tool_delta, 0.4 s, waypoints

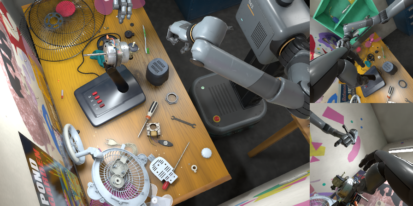R -82 935 723, 4 40 -91, 33 -87 -37, 51, tips 17 13 123, 27 81 124, 6 80 125, -13 40 67. L 118 896 584, -12 99 -7, 53 0 -84, 17, tips 17 -23 124, 26 -69 125, 6 -44 74, -13 -40 67. Base. Camera 1384, 3 93 38, 100 -4 0

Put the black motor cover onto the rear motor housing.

R500500500500500500545t500451482i505550482m500549484r493581543 L500500500500500500501t500500500i500500500m500500500r500500499 B500500499
